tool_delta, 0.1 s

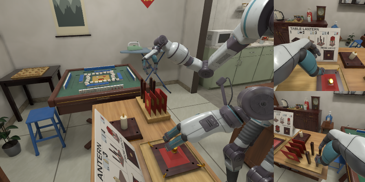R 92 337 1000, 12 88 -46, -97 0 -25, 20, tips 21 30 153, 22 87 155, 9 54 93. L 131 368 382, -27 84 48, 87 1 49, 57, tips 22 -20 153, 30 -97 154, 5 -97 154. Camera 576, -1 44 90, 100 3 0

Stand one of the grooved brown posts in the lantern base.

R496499520500500500499t500500500i500500500m500500500 L500500500500500500501t500500500i500500500
